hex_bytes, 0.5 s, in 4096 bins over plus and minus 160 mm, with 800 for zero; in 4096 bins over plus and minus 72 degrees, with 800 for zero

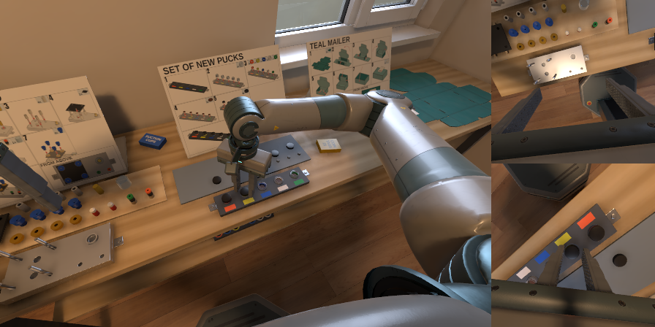R -3 525 347, 0 100 -1, -90 1 43, 36. L -380 301 155, 0 100 0, 96 0 29, 128. Camera 1315, 0 76 65, 100 0 0

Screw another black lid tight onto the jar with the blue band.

7FC84270A7FF801691B8C7F98087FD800800801000
